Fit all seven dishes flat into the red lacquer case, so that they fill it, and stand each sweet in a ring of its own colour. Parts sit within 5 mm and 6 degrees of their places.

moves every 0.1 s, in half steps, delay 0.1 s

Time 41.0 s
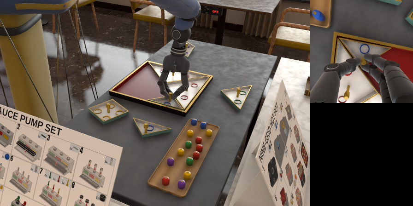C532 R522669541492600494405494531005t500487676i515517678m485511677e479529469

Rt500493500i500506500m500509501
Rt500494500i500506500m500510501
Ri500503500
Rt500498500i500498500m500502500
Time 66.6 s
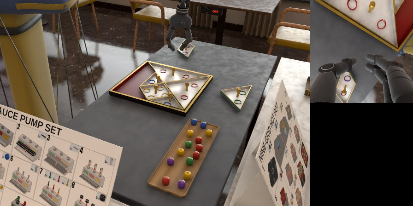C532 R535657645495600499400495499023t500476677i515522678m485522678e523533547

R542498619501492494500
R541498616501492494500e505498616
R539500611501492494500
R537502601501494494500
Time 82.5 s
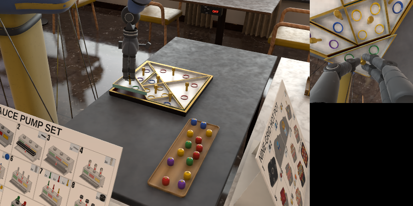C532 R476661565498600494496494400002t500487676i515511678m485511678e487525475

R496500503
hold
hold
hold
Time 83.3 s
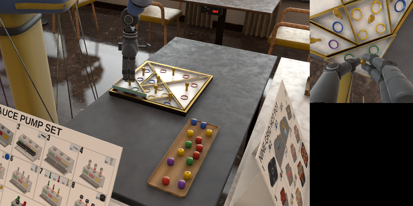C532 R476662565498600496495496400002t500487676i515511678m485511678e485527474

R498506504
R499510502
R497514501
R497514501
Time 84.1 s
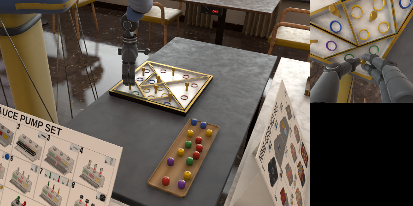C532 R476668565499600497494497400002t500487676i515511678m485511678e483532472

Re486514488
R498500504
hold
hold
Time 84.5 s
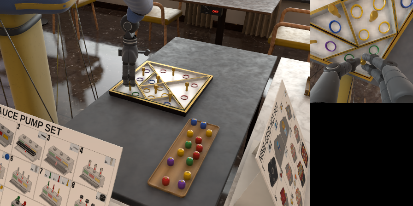C532 R476668565499600497494497400002t500487676i515511678m485511678e481536471

R499500502t500508496i500494497m500494497
Rt500501499i500500499m500500499
Rt500494500i500507500m500506500
Rt500492500i500508500m500508500
Rt500492501i500509501m500509501
Rt500496501i500505501
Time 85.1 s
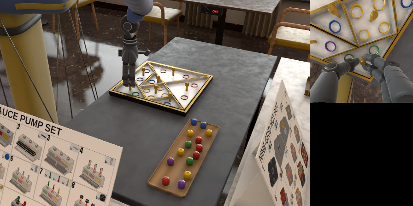C532 R476669565499600497494497400011t500482676i515516678m485516678e481536471

Ri500502500m500502500
hold
Ri500499500m500499500
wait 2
R497482501t500496500i500504500m500504500
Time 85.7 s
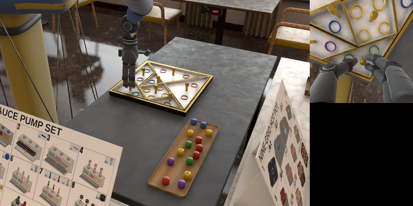C532 R476669565499600497494497400020t500478677i515520678m485520678e481536471

R501466498
R512448484500502500500
R527442464500506500500e459444456
R550456435500518500500e436450444
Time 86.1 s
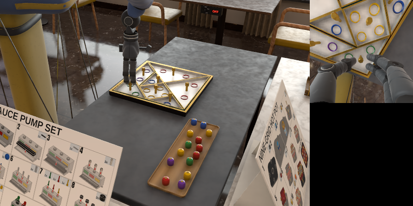C532 R478661563499600498493498400027t500474677i515524678m485524678e479532469

R565480414499530502500e422468437
R572494404497536501500e425480443
R575498401498538499500e432480453
R574498405498540499500
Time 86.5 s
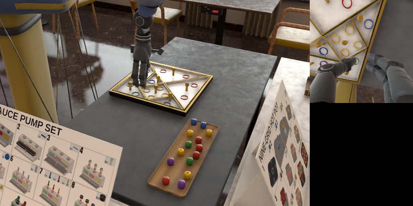C532 R492657544498600497472497404028t500474677i515524678m485524678e465523457

R574496405498540499500
R574496405498540499500
R575496403496538498500
R574498400496540500500e478496487
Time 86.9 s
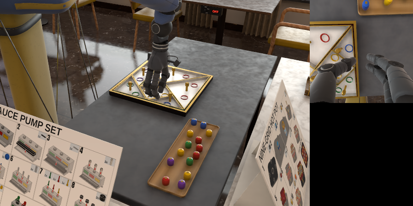C532 R508657524497600498445497416028t500474677i515524678m485524678e455521450

R574498405498538499500e489496495
R574496405498538499500e495498497
R573496407496538498500
R571498406496538498500
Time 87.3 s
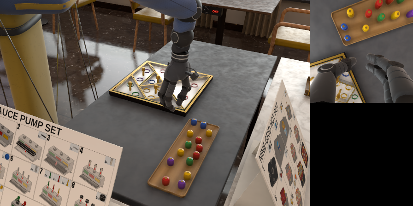C532 R524657503496600498424495435028t500474677i515524678m485524678e451520448

R567506410498536499500
R551522432498526499500e521510512
R533536456496514498500
R515536483
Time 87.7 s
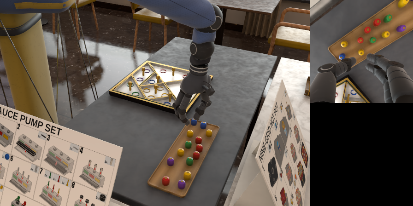C532 R537661486495600499412495454028t500474677i515524678m485524678e454521450

R502528496
R498514504
R496506503
R496502503500500500500
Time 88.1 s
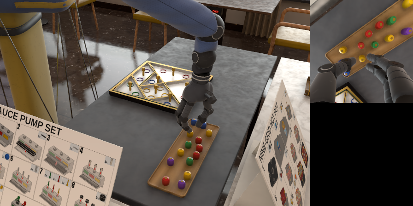C532 R538667484495600497411495454028t500474677i515524678m485524678e456524451

hold
hold
hold
hold
R496504504e500518500
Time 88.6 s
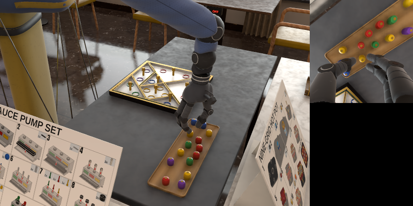C532 R538667484495600497411494455028t500474677i515524678m485524678e456524452

R494512508e502522501
R493520505e504520504
R498520504t500505500i500495500m500496500e510514507
R498522504t500506500m500495500e512514508
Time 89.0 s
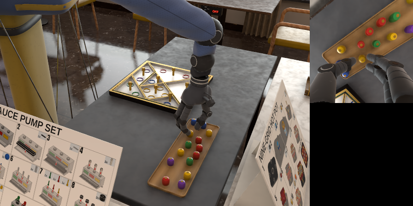C532 R537670485495600498411494455027t500474677i515524678m485524678e456527451

R498518504t500506500i500494500m500495500e504514504
R499504502t500506500i500494500m500495500e501506503
R497502501t500506500i500494500m500495500e501504503
Rt500502500i500499500m500499500
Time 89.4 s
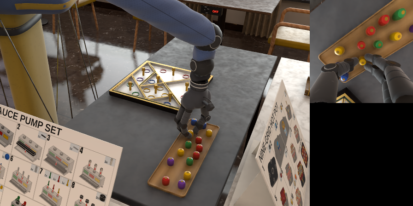C532 R537674485495600498411495455014t500481677i515517679m485519678e457528452

Rt500504498i500498499m500497499
Rt500507497i500496498m500495498
Rt500508496i500494497m500494497
hold
Rt500509497i500494498m500493498
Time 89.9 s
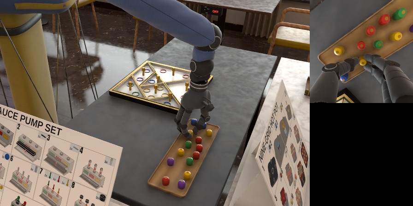C532 R537674485495600498411495454012t500483677i515516678m485518678e457529452

R498494504
R498488504t500508497
R499478502
R497454501
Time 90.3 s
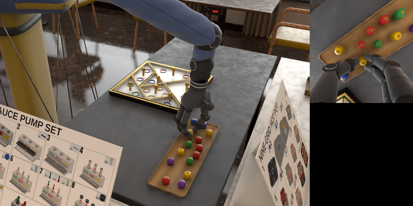C532 R537673485495600497411494454011t500483677i515516678m485518678e457528452

R495434506
R481424533496504503500
R466430564494510504500
R452454592491512505500e525484512
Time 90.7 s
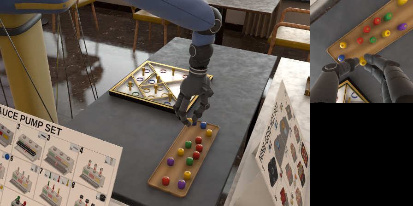C532 R535660489495600496410494456011t500483676i515516678m485518678e454524450

R443480606490510506500
R439494615491510509500
R438496617491512509500
R436500616492512507500e564502543
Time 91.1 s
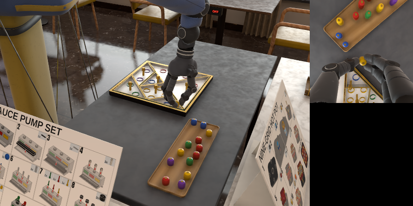C532 R524656510491599490407488464011t500483676i515516678m485518678e460522453

R436500616492510507500e575484552
R437498614494510508500e579492561
R437500614493510510500e585492571
R442508603494510508500e582490574
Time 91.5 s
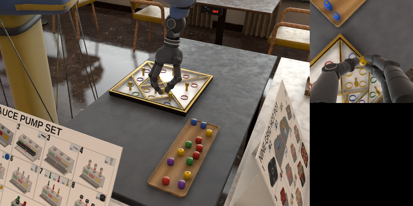C532 R510656534485598485406482473011t500483676i515516678m485518678e475521464

R452518588495508506500e567506564
R468530556e541520543
R484538523
R495528506
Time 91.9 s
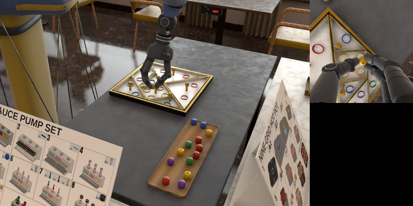C532 R502662549482597482405478478011t500483676i515516678m485518678e489521477

R496516503
R499506502
hold
R499498502
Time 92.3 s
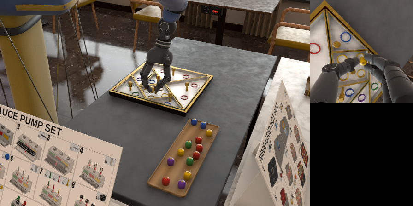C532 R502665549481597483405478477011t500483676i515516678m485518678e490524479

Rm500492497
hold
hold
R498502504
R497510505
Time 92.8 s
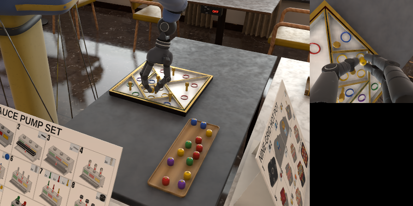C532 R502665549481597483405478477011t500483676i515516678m485518678e490524478

R497516505
R498518504
R497518501
R497516501
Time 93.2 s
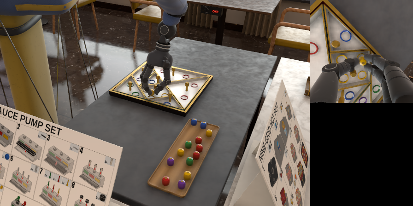C532 R502669549481597483405478477011t500483676i515516678m485518678e491527479

R498510504
R498504504t500506498i500496499m500494498
R499500502t500502499i500499499m500498499
Rt500499500i500501500m500501500
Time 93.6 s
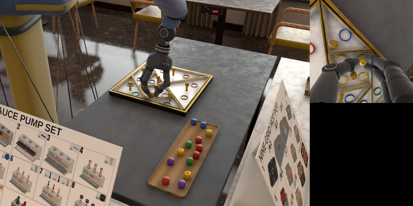C532 R502672549481597483405478477012t500483677i515516678m485518678e491529480

R499498502t500498500i500502500m500502500
Rt500497500i500503500m500503500
Rt500496500i500504500m500504500
Rt500496500
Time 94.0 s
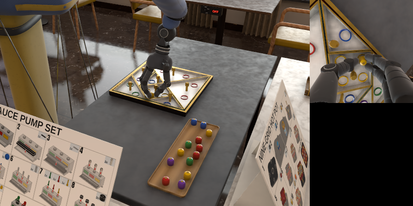C532 R502672549481597483405478477016t500481676i515519678m485521678e491529480

Rt500496500m500500499
Rt500496501m500499500
hold
Rt500497501
Rt500497501
hold
Rt500497501
R497490501
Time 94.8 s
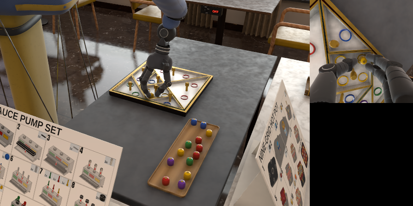C532 R502672549481597483405478477021t500478676i515521678m485522678e491529480

R497480501t500496501
R499464502t500499501
R501448498500502500500t500501500
R513438473501510498500e471460468
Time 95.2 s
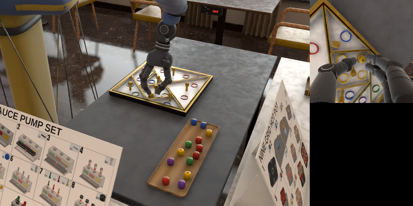C532 R502667549482597483405478477024t500475677i515521678m485522678e490526479

R530442443502520496500e449456446
R547460414504534496500
R556484396504544496500t500498500i500503500m500502500
R560494387505548494500
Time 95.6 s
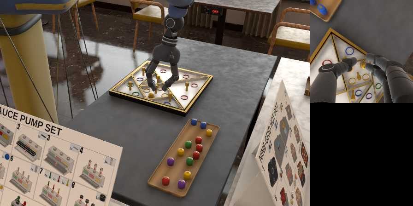C532 R509657536481598489402481495023t500476677i515522678m485522678e480519469

R563498386504548491500i500502500e428500442
R561498390503548490500e437498456
R561496390503550490500e443502461
R561496390501550489500e451506465
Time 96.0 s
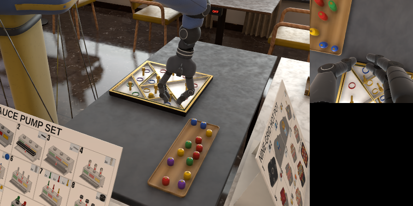C532 R523657512484599498406485529027t500474677i515524678m485524678e465518457

R559496389499548488500e458510473
R559496389499548488500e466512479
R557498392499546488500e476508486
R551514405498540490500
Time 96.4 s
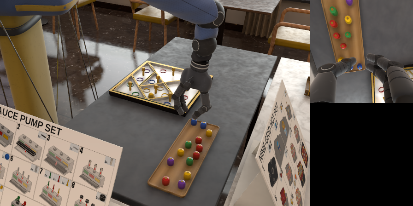C532 R536657488491600504421491561027t500474677i515524678m485524678e456519451

R542528425497530492500
R525536459498516495500
R508536488
R498526504
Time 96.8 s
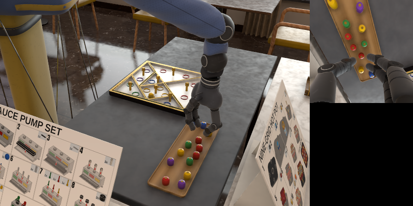C532 R544664474496600505433493574027t500474677i515524678m485524678e455522450

R497510505
R498502504
R498502504498500499500
hold
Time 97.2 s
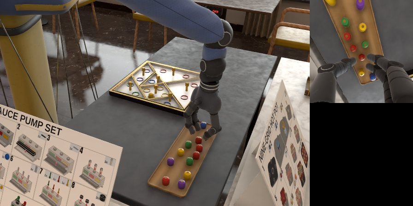C532 R544667474496600504433494574027t500474677i515524678m485524678e455524451

hold
R497496501
hold
hold
hold
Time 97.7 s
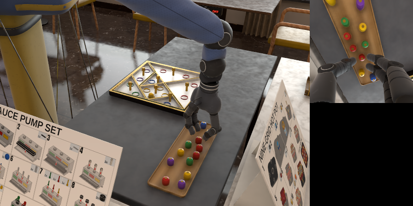C532 R544667474496600504433495574027t500474677i515524678m485524678e455525451

hold
R500496504
hold
hold
R497496501
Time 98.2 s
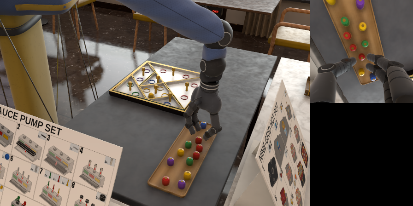C532 R544667474496600504433495574027t500474677i515524678m485524678e456525451

hold
R497500501
R497506501
R496516500
R497522501
R497524501t500506500i500495500m500494500
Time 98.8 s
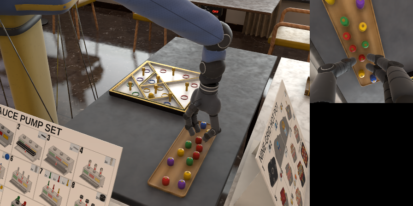C532 R544669474496600504433495574027t500474677i515524678m485524678e456526451

R497520501
R496512503t500506500i500495500m500494500
R498502504t500506500i500495500m500494500
Rt500501500i500495500m500498500
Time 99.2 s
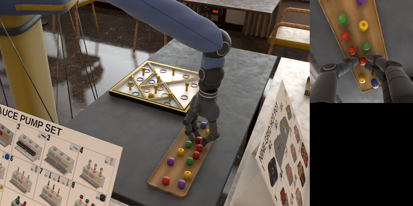C532 R543674474496600504433495574017t500480677i515519678m485519678e457528452

Rt500502499i500499499m500498499
R499498502t500505497i500497498m500496498
Rt500509497i500496498m500494498
Rt500507498i500496499m500496499
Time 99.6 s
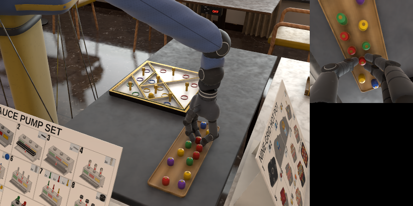C532 R544674474496600504433495574014t500481677i515518678m485517678e457528452

Rt500506498
Rm500496498
R499492502
R499484502e507494504
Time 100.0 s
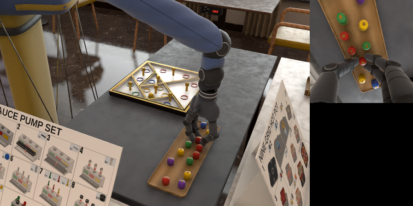C532 R544674474496600504433495574013t500482677i515518678m485517678e457528452

R498464504
R498440504
R494428522
R493424555500502500500
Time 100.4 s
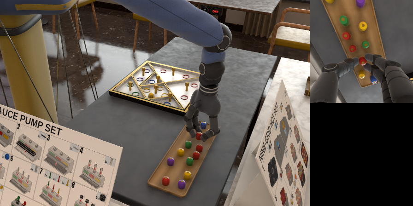C532 R544668474497600504433495574013t500482677i515518678m485517678e455525451

R491442591t500506498i500494498m500495499e513482506
R489468613499502502500t500507497m500494498e530490517
R488490628501504503500e539502524
R489498631i500494498e547512527
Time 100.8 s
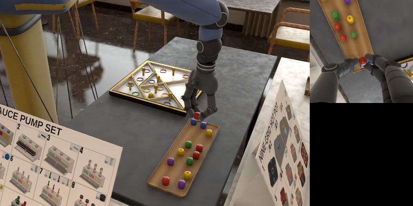C532 R542656491497600503434496575012t500482677i515518678m485517678e456520451

R487498630502502501500e548512530
R486496629500502500500e548514533
R487494630500504500500e554510540
R485500631e557514542
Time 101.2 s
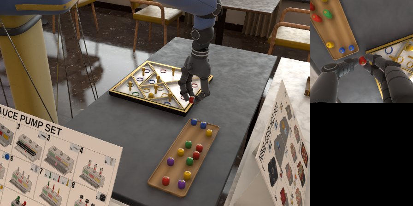C532 R540656517497600503436496576012t500483676i515518678m485517678e465521457

R489502626502502501500e559516547
R487514612502502501500e550526543
R492518583e539518535
R491536545
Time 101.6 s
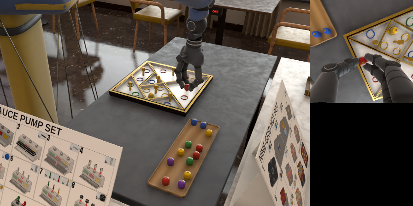C532 R538658543497600503437495578012t500483676i515518678m485517678e478524467

R495534515
R496522503
R499510502
R499502502
